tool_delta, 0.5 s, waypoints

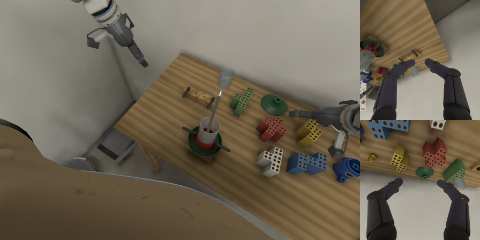R 377 424 243, 15 86 48, -95 -1 31, 75, tips 0 -46 146, 0 45 146. L -117 360 425, 30 94 16, -45 0 89, 20, tips 0 18 146, 0 -18 146. Base. Head 23 60. Camera 591, 0 87 50, 100 0 0

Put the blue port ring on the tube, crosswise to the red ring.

R521386527554504594501t500500500i500501500 L500501500500500500501t500500500i500500500 B500500500
